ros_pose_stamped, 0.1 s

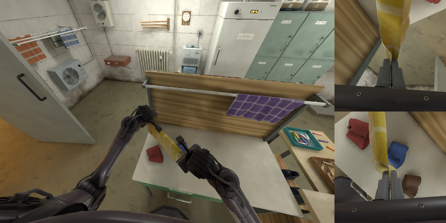R 383 -39 1119, 50 15 -85, 69 -66 29, 2. L 567 195 1118, 52 17 -84, -69 66 -29, 2. Base. Head 9 45. Camera 135 12 1650, 70 11 -70, 15 -99 0
right_pose: {position: {x: 0.3834, y: -0.0386, z: 1.1190}, orientation: {x: 0.871, y: 0.410, z: 0.269, w: 0.041}}
right_gripper: {position: 0.0023}
left_pose: {position: {x: 0.5668, y: 0.1948, z: 1.1180}, orientation: {x: -0.411, y: 0.866, z: -0.034, w: 0.282}}
left_gripper: {position: 0.0023}
base: {forward: 0.0000, left: 0.0000, turn_left: 0.000}
head: {pan: 0.149, tilt: 0.779}

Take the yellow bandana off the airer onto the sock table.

right_pose: {position: {x: 0.3581, y: -0.0186, z: 1.1081}, orientation: {x: 0.891, y: 0.376, z: 0.254, w: -0.005}}
right_gripper: {position: 0.0032}
left_pose: {position: {x: 0.5613, y: 0.1972, z: 1.1079}, orientation: {x: -0.376, y: 0.887, z: 0.010, w: 0.269}}
left_gripper: {position: 0.0032}
base: {forward: 0.0001, left: -0.0001, turn_left: 0.000}
